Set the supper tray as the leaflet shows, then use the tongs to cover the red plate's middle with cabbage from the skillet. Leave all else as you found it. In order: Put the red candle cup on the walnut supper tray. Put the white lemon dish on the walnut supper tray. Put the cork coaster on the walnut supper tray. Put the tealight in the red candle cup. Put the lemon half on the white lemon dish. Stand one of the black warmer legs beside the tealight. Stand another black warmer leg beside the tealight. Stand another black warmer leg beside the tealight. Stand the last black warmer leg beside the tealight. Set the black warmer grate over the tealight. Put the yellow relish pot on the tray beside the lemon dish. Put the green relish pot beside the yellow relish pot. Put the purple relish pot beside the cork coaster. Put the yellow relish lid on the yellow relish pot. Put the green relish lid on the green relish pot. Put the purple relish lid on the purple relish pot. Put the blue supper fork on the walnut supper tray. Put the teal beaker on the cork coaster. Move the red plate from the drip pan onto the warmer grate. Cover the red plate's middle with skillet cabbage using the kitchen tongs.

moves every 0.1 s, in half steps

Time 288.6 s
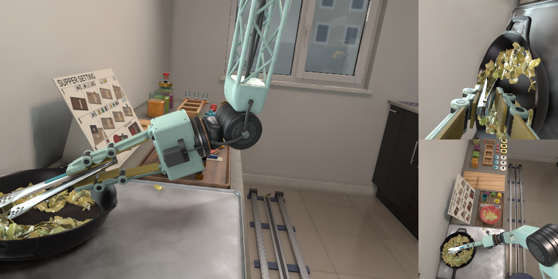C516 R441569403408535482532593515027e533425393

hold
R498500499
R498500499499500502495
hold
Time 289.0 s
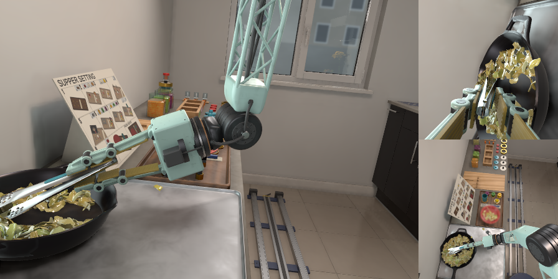C516 R440569403408535482532593515026e533425393

hold
hold
hold
hold
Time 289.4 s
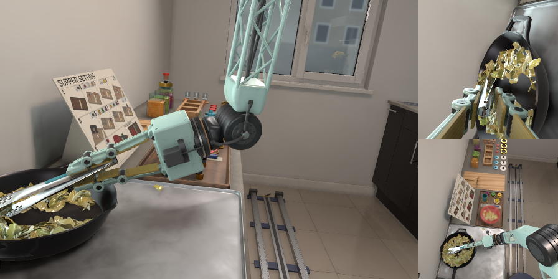C516 R440569403408535482532594515025e533425393

hold
R502496501499500502500
R506492502498500506500
R511486505496500509500
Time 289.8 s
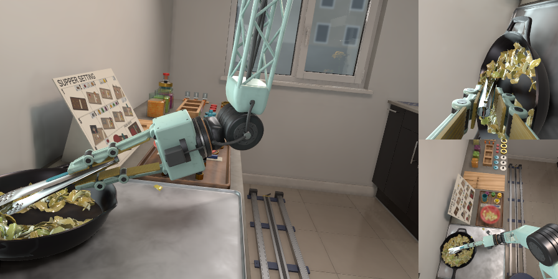C516 R441568404407533482530594514025e534425394

R517484507494500515500
R523476509494498515500
R530470513495498514500
R534460514496500512500
